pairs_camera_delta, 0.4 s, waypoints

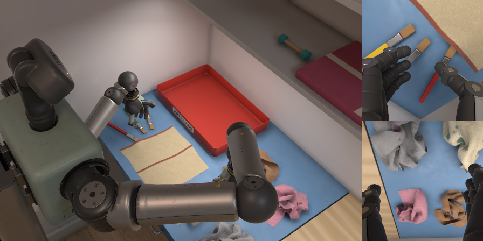R 168 254 1374, -1 69 73, -59 -59 55, 126, tips 0 -75 145, 23 74 147, 0 74 147, -23 74 147. L -181 -2 1755, 9 63 77, -33 75 -58, 36, tips 0 28 145, 23 -26 147, 0 -26 147, -23 -26 147. Base. Camera 1349, 1 -69 -73

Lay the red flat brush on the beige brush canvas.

R: position x=+0 y=+0 z=+0 | L: position x=-74 y=+26 z=+18 rotation rx=-3.8 ry=+8.2 rz=+17.8 grip=+1 thumb thumb_x=+0 thumb_y=+0 thumb_z=+0 index index_x=+0 index_y=+0 index_z=-1 middle middle_x=+0 middle_y=+0 middle_z=-1 ring ring_x=+0 ring_y=+0 ring_z=-1 | base forward=+0 left=+0 turn_left=+0.0
